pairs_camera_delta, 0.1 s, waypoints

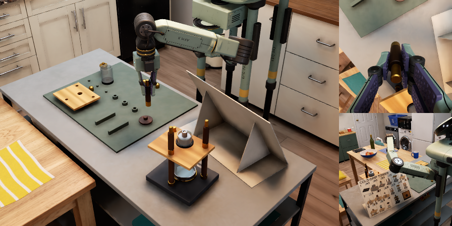R -79 -84 1451, 1 81 59, 96 -17 22, 18. Base. Camera 1828, -1 -81 -58

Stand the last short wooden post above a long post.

position x=+85 y=+60 z=-109 rotation rx=-0.3 ry=+1.1 rz=+0.6 grip=-8 | base forward=+0 left=+0 turn_left=+0.0
